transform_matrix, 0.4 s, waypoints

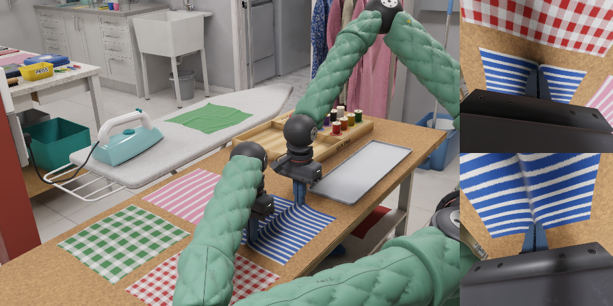R 525 83 25, 0 0 -100, 100 -6 0, 2. L 537 295 26, 0 0 -100, 100 -6 0, 2. Base. Camera -46 1071 706, 58 -70 -42, -79 -61 -5
right matrix: 0.058 0.998 -0.001 0.525 0.998 -0.058 -0.001 0.083 -0.001 -0.001 -1.000 0.025; gripper: 0.002
left matrix: 0.058 0.998 -0.001 0.537 0.998 -0.058 -0.002 0.295 -0.002 -0.001 -1.000 0.026; gripper: 0.002
base: 0.000 0.000 0.000

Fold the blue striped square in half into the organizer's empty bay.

right matrix: 0.058 0.998 0.001 0.524 0.998 -0.058 -0.001 0.084 -0.001 0.001 -1.000 0.068; gripper: 0.005
left matrix: 0.058 0.998 0.000 0.537 0.998 -0.058 -0.001 0.295 -0.001 0.000 -1.000 0.068; gripper: 0.005
base: 0.000 0.000 0.001
